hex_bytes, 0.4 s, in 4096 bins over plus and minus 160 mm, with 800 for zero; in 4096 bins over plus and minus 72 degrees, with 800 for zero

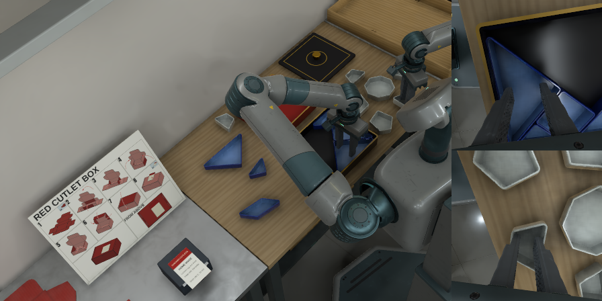R 412 1505 1254, 0 100 0, -32 0 95, 22. L 179 1501 1062, 0 100 0, -69 0 72, 42. Base. Camera 2419, -12 80 59, 99 15 0

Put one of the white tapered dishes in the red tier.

A9697C58F805808904CD1A12A3C5C1800800800ACB800800800
